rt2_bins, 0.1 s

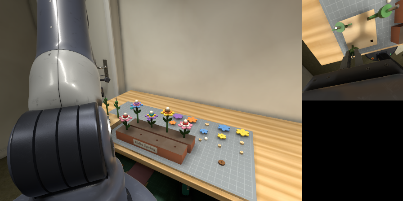R 392 379 96, 0 0 -100, -1 -100 0, 15. Base. Camera -31 -192 421, 79 47 -39, 50 -86 -1

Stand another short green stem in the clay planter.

0 128 128 128 128 128 128 235 128 128 128
